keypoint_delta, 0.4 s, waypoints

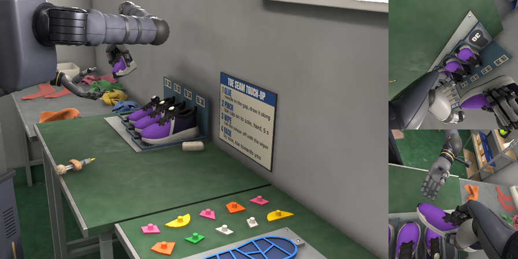R -295 378 1800, 34 94 -6, -93 34 16, 27, tips 15 21 124, 22 64 125, 4 61 126, -13 63 120, -27 84 109. L -380 420 1721, 94 -33 10, -34 -94 5, 72, tips 15 -4 124, 21 -91 126, 5 -90 125, -12 -90 122, -28 -93 108. Base. Camera 1504, 0 34 94, 100 0 0

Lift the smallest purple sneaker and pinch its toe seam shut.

R499501500486504503514494498t502528491i499483494m501489495r500500500 L500500500499496500502504500t500501500i500500500r500500500l500500500 B500500500
